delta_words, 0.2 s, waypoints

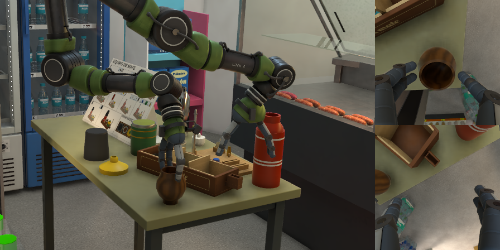R 186 505 1513, 0 100 0, 99 0 13, 126, tips 0 -75 146, 12 74 147, -12 74 147. L -16 570 1505, 0 100 0, 38 0 -93, 75, tips 0 46 146, 12 -45 147, -12 -45 147. Base. Camera 666, 1 28 96, 100 -5 0

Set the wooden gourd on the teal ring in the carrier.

R right 0 L left 1 down 1 near 1 close 9t500495500i500505500m500505500 B500500500
